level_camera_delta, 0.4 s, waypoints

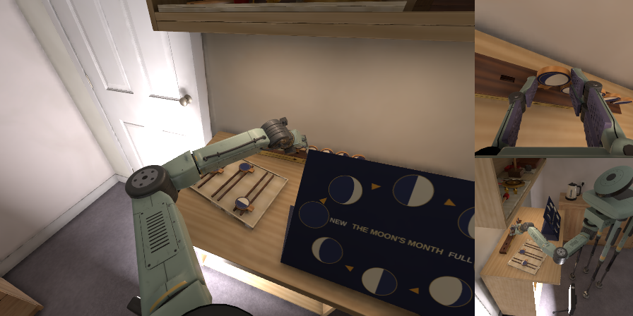R 248 425 615, 56 57 60, 81 -51 -28, 48. Base. Camera 509, 0 63 78, 100 0 0

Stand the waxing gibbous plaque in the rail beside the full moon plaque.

R502502501503501501491 B500500500
